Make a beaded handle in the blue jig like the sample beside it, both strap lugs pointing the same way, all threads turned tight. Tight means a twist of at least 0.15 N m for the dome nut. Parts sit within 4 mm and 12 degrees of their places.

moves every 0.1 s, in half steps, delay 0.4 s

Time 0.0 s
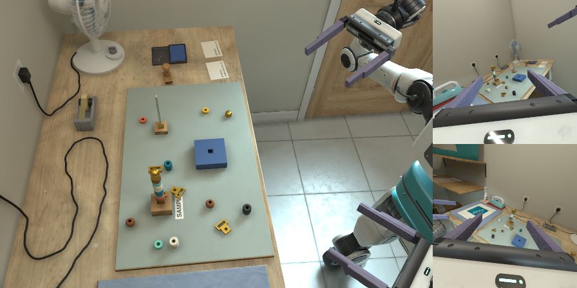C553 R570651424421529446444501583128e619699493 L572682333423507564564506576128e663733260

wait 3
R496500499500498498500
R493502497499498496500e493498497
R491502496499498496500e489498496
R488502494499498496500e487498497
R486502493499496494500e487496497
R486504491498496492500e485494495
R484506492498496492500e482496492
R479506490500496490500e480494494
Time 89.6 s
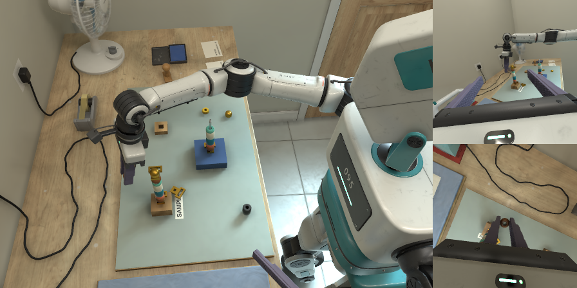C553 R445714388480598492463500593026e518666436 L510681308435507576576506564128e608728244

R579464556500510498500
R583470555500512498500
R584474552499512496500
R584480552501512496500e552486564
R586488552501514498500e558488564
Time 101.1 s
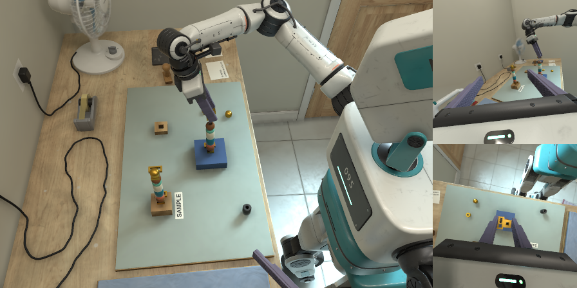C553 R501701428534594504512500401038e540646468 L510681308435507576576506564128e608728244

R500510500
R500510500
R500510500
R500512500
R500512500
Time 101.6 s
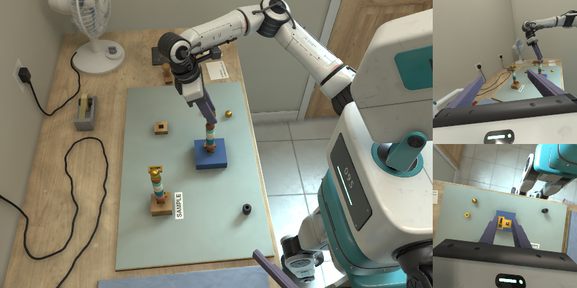C553 R501704429534594504512500401038e540647469 L510681308435507576576506564128e608728244

R500508500
hold
hold
R500500500500500500521
hold
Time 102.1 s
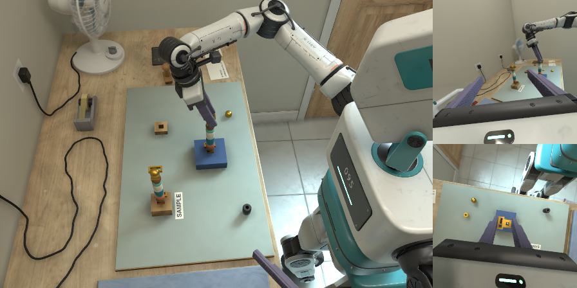C553 R501707429534594504512500401038e539648469 L510681308435507576576506564128e608728244

hold
hold
hold
hold
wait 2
R520490499501508504500
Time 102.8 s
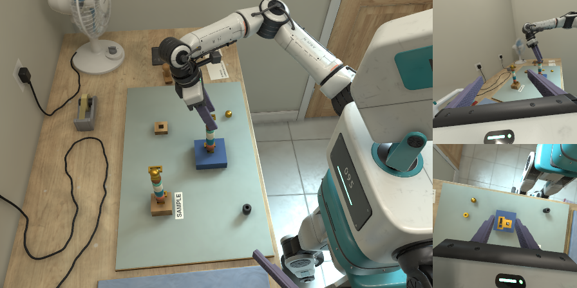C553 R501707429534594504512500401059e539648469 L510681308435507576576506564128e608728244

R539482501500518508500
R553496516498526511500e558504554
R559520533499530513500
R549538552501534514500
R533548570503534514485
R519554582503534514500
R511556590503534514500
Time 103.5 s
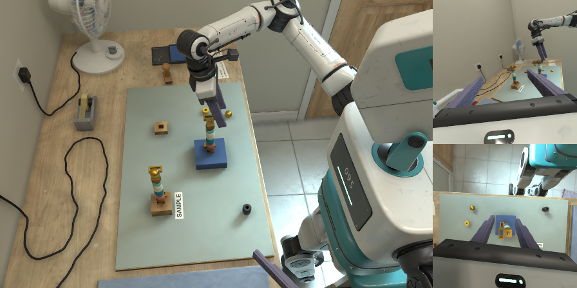C553 R512707432526597498494500400059e552650481 L510681308435507576576506564128e608728244

R503558592505534511500
R497560591507532513500
R491566584509532512500
R490568572509532512500
R491558549507524511500
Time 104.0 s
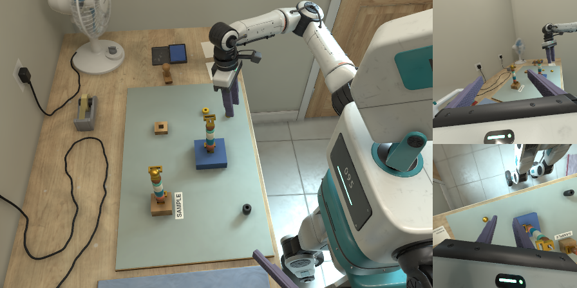C553 R517721455511599495462499408044e574668494 L510681308435507576576506564128e608728244

R494544528506516507500
R498530511505510503500
R500518502502506501500
hold
R500502500
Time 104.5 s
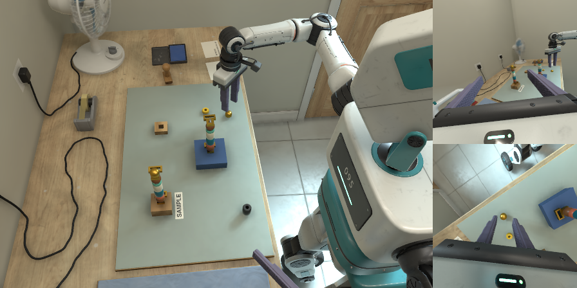C553 R515739471501600500439500421044e585677497 L510681308435507576576506564128e608728244

hold
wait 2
R500518500
R500536500
R500540500
R498536500
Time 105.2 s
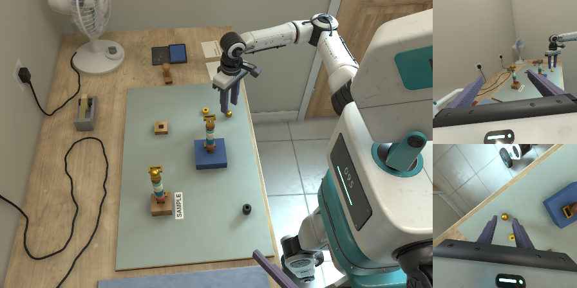C553 R515740472500600500438500422044e586677497 L510681308435507576576506564128e608728244

R498526500
R500516500
hold
hold
hold
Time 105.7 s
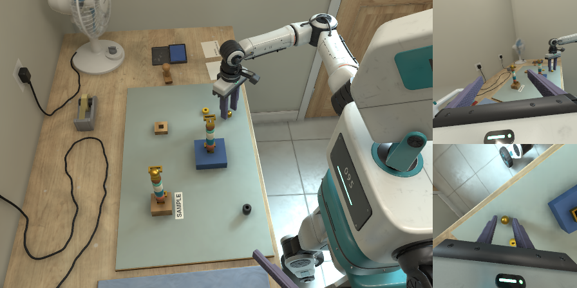C553 R515749472500600500438500422044e585677497 L510681308435507576576506564128e608728244

hold
R500500500500500500460
R500500500500500500460
R500500500500500500460
R500500500500500500466
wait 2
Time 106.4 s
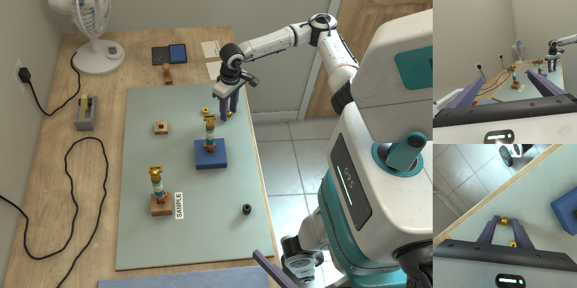C553 R515750472500600500438500422034e585677497 L510681308435507576576506564128e608728244

R500496498500502500500
R499470494500510500500
R497440488500520500500
R494420475500530500500
R489410462500534500500
R482406451500536500500
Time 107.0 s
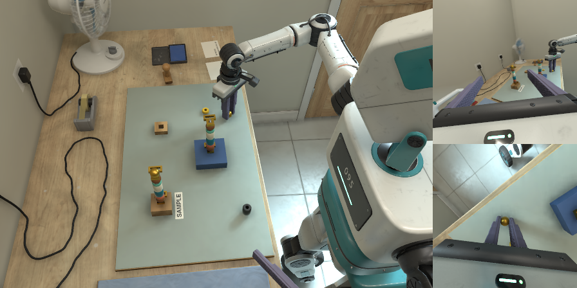C553 R515748471500600500435500424024e585677497 L510681308435507576576506564128e608728244

R481410445500538500500
R480414441500538498500
R477418438498536499500e446444480
R472422433498536500500
R471426431500538500500
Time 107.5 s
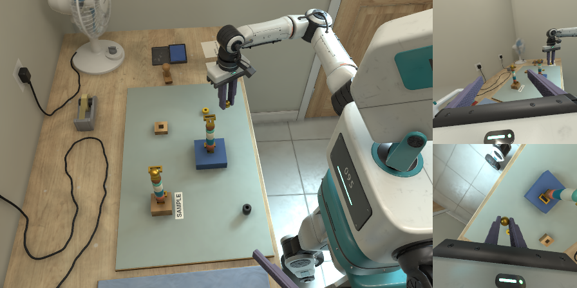C553 R511723460499600501414500449024e576670495 L510681308435507576576506564128e608728244

R470440425500536500500
R468456423500534500500
R475480438498526500500
R482498457499518502500
R488504476499512502500
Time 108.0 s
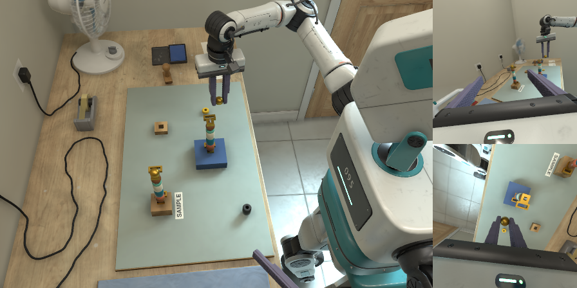C553 R504703441500600500402500482024e560654487 L510681308435507576576506564128e608728244

R495504487500506500500
R499504494
hold
hold
hold
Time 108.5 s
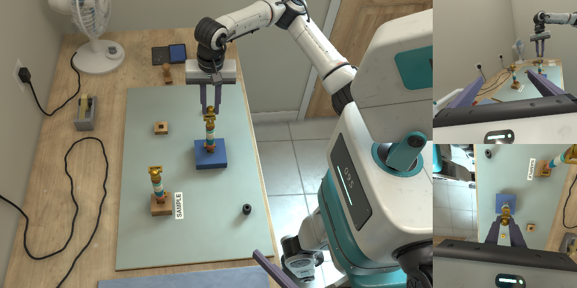C553 R499700430500600500400500498024e552649481 L510681308435507576576506564128e608728244

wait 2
R499500496
R500500492e499490496
R500500490
R500500490
R500502490
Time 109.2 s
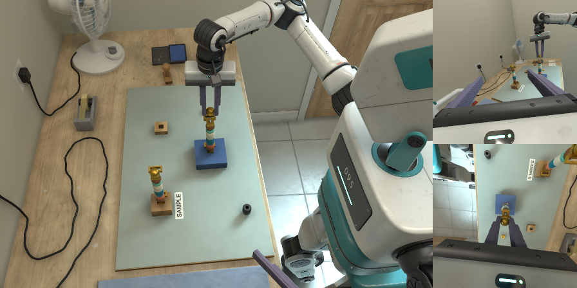C553 R499701430500600500400500498024e552649481 L510681308435507576576506564128e608728244

R500502490
R500504490
R501506494
R501508498
R500510500
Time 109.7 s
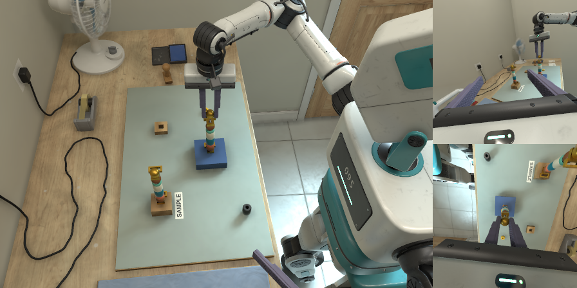C553 R499701427500600500400500498024e551648479 L510681308435507576576506564128e608728244

R500510500
R500510500
R500510500
R500510500
hold
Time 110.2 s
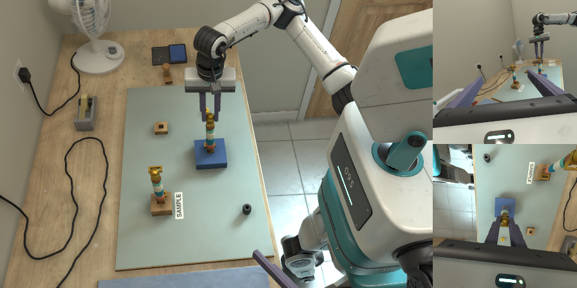C553 R499703426500600500400500498024e551648479 L510681308435507576576506564128e608728244

R500500500
hold
hold
hold
hold
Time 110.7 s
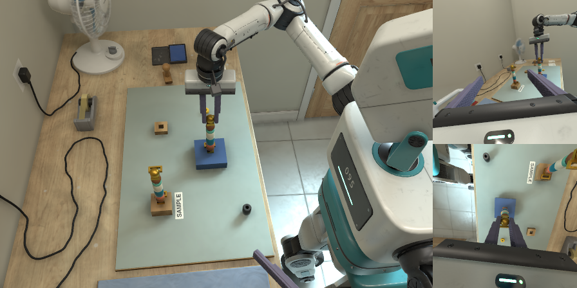C553 R499705426500600500400500498024e551649479 L510681308435507576576506564128e608728244

hold
R500500500498526500500
R500500500498554500500
R500500500500578500500
R500500500500594500500e504490499
R500500500500602500500
R500500500500606500500
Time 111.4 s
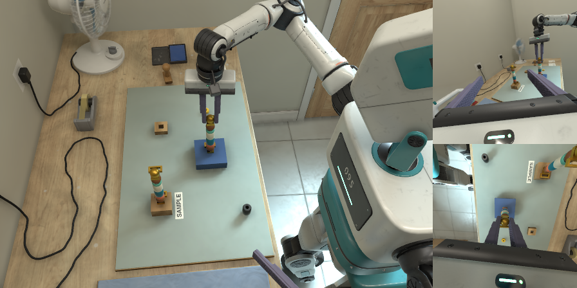C553 R499705426500600500401500512024e551649480 L510681308435507576576506564128e608728244

R500500500500606500500e505486497
R500500500500604500500
R500500500500604500500
R500500500500606500500
R500500500500606500500
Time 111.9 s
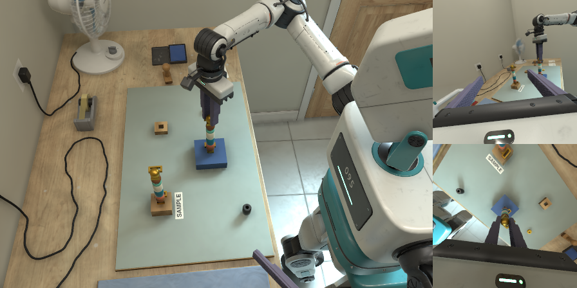C553 R499705426500600500450500586024e552646479 L510681308435507576576506564128e608728244

R500500500500606500500e505484497
R500500500500606500500
R500500500500606500500
R500500500500606500500
R500500500500604500500e504484493
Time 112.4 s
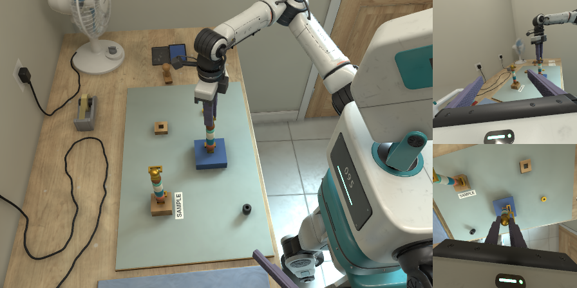C553 R499705426500600500546500589024e553643479 L510681308435507576576506564128e608728244

R500500500500604500500
R500500500500602500500
R500500500500586500500
R500500500500564500523e503486493
R500500500500536500500
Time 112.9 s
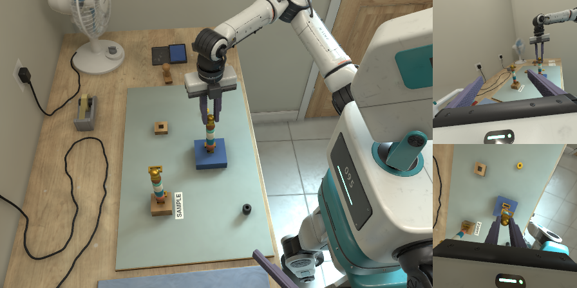C553 R499705426500600500600500509024e554640478 L510682308435507576576506564128e608728244

hold
hold
hold
hold
R500500500500498500500
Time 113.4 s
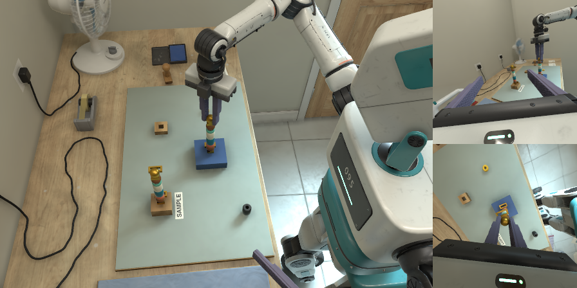C553 R499705426500600500587500451024e555638477 L510681308435507576576506564128e608728244

R500500500500486500500
R500500500500470500500
R500502500500440500500
R500500500500412500500
R500500500500400500500
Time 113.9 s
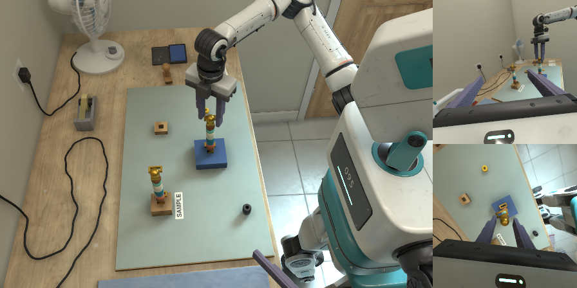C553 R499705426499600500588500453047e555638477 L510681308435507576576506564128e608728244

R498500500500398500500e496508501
R500500500500398500500
R500500500500396500500
R500500502500396500500
R500500500500398500500e496506501
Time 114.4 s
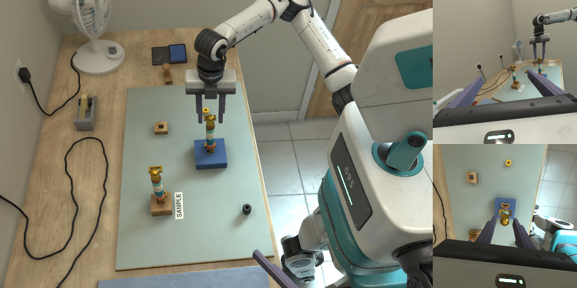C553 R499705426500600500597500522047e554641478 L510681308435507576576506564128e608728244

R500500500500398500500
R500500500500398502500
R500502500500398502500
R500500500500398500500e498504500
R500500500500398500500
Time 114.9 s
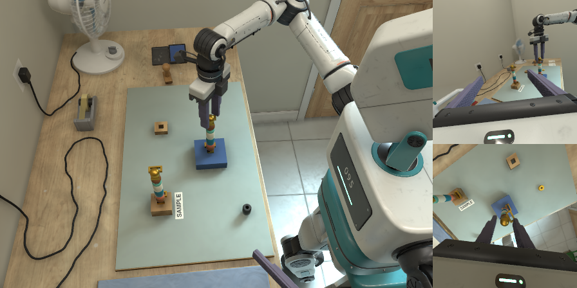C553 R499705426500600500526500597047e552644479 L510681308435507576576506564128e608728244

R500500500500398500500
R500500500500398500500
R500500500500396500500e498504500
R500500500500396500500
R500500500500398500500
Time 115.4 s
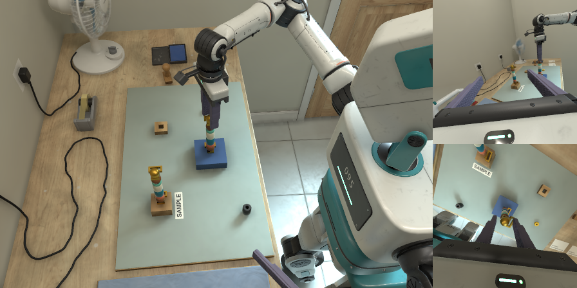C553 R499705426500600500442500581047e552647480 L510681308435507576576506564128e608728244

R500500500500398500500
R500500500500398500500
R500500500500398500500e498502499
R500500500500398500500
R500500500500398500500
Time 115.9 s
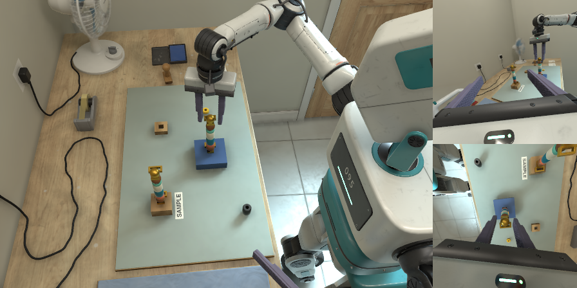C553 R499705426500600500400500497047e551650480 L510681308435507576576506564128e608728244

R500502500502398500500
R500500500500396500500e498504500
R500500500500396500500
R500500500500398502500
R500500500500402500500
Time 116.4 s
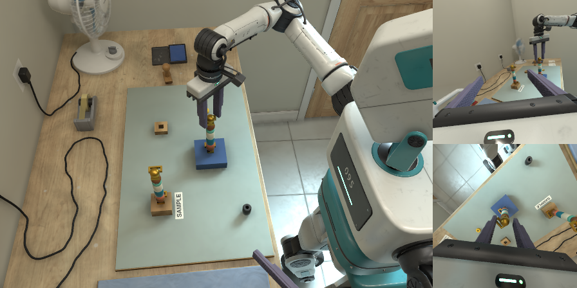C553 R499705426500600500447500415047e550652480 L510681308435507576576506564128e608728244

R500500500500418500500e500500500
R500500500500438500500
R500500500500466500500
R500500500
hold
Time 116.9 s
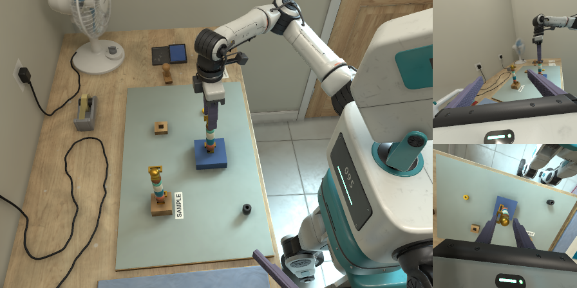C553 R499705426500600500538500408047e549653480 L510681308435507576576506564128e608728244

R500500500500500500460
R500500500500500500460
R500500500500500500460
R500500500500500500460
R500500500500500500476
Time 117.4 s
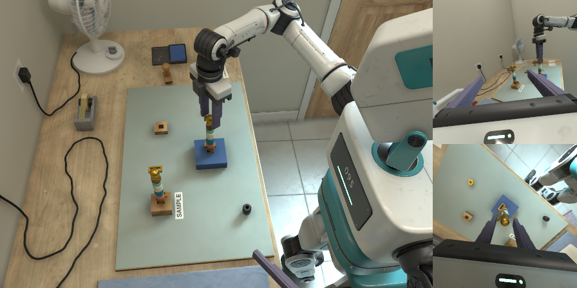C553 R499705426500600500558500418047e549654480 L510681308435507576576506564128e608728244

hold
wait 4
R500500500500524500500
R500500500500550500500
R500500500500574500500
R500500500500592500500e504490499
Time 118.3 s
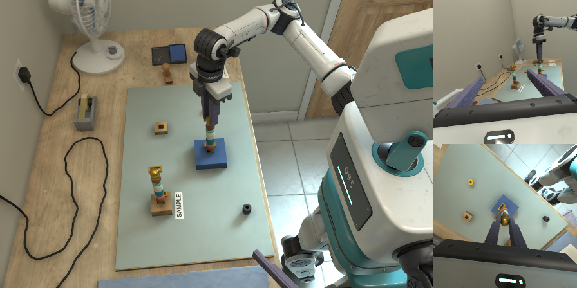C553 R499705426500600500558500418024e549654480 L510681308435507576576506564128e608728244

R500500500500600500500
R500500500500602500500
R500500500500602500500
R500500500500602500500e504488499
R500500500500600500500
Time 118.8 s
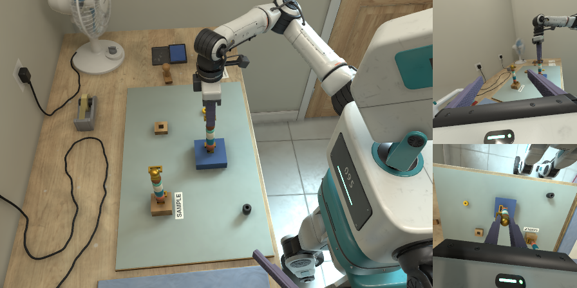C553 R499705426500600500489500401024e550652480 L510681308435507576576506564128e608728244

R500500500500600500500
R500500500500602500500
R500500500500602500500e504490499
R500500500500602500500
R500500500500602500500
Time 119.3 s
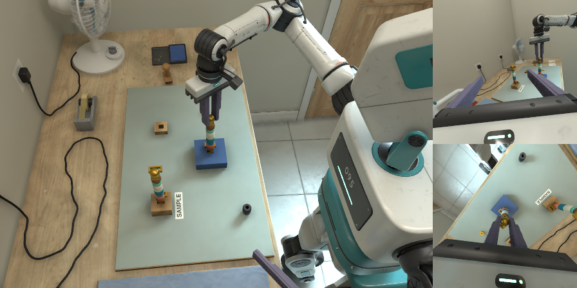C553 R499705426500600500412500453024e550650480 L510681308435507576576506564128e608728244

R500500500500602500500e503490497
R500500500500600500500
R500500500500600500500
R500498500500602500500e503488497
R500498500500602500500
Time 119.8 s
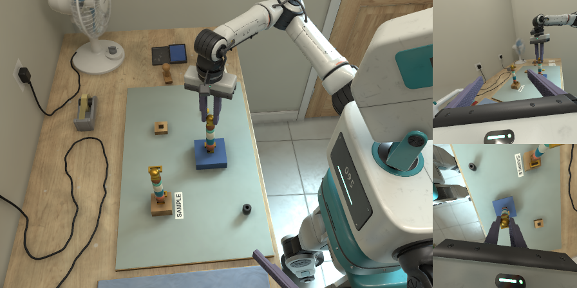C553 R499705426500600500412500547024e551648480 L510681308435507576576506564128e608728244

R500498500500602500500
R500498500500602500500e506488499
R500498500500602500500
R500498500500600500500
R500498500500600500500
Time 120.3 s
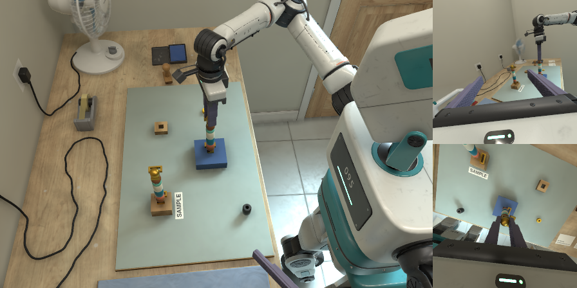C553 R499705426500600500489500599024e552646479 L510681308435507576576506564128e608728244

R500498500500602500500e505486497
R500498500500602500500
R500498500500602500500
R500498500500602500500e505484495
R500498500500600500500
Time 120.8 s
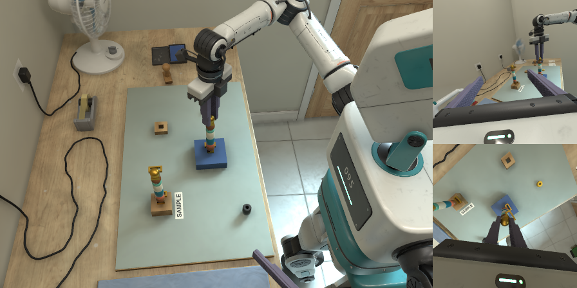C553 R499705426500600500576500566024e553643479 L510681308435507576576506564128e608728244

R500498500500598500500
R500498500500582500500
R500498500500560500522
R500498500500534500500
hold
